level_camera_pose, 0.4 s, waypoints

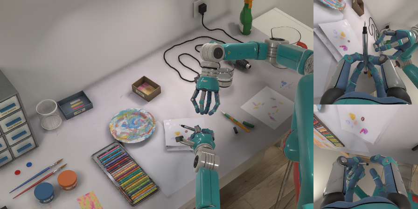R 101 1272 1166, -17 73 -66, 92 -12 -36, 32, tips 0 -23 123, 23 0 123, 0 23 123, -22 0 123. L 81 1288 1077, -3 38 93, -34 -87 35, 11, tips 0 11 123, 14 0 123, 0 -13 123, -11 0 122. Camera 1403, -4 72 69, 100 6 0
R525818541483573434592488464032t500500500i500500500m500500500r500500500 L520822519497538593466413535011t500500500i500500500m500500500r500500500

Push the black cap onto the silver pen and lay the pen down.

R532821543488585448591531528032 L520822519497538593466413535000t501486491i478499487m502523486r519499489
